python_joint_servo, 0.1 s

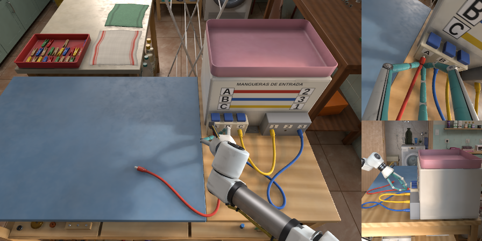R joints 53 105 -71 133 36 -40 161, 545 -509 44, 69 -12 -72, -17 -98 -1, 6, tips 0 -13 197, 7 7 197, 1 5 196. Torso joints 259. Camera 90 -315 771, 61 -7 -79, -12 -99 0
arm.servo_j([0.930, 1.831, -1.234, 2.313, 0.623, -0.691, 2.808])
arm.gripper.move(0.006)
arm.move_thumb(0.000, -0.013, 0.197)
arm.move_index(0.007, 0.007, 0.197)
arm.move_middle(0.001, 0.005, 0.196)
torso.move(0.259)

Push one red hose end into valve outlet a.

arm.servo_j([0.928, 1.815, -1.217, 2.295, 0.642, -0.697, 2.790])
arm.gripper.move(0.052)
arm.move_thumb(0.000, 0.021, 0.182)
arm.move_index(-0.032, -0.018, 0.172)
arm.move_middle(0.034, -0.020, 0.172)
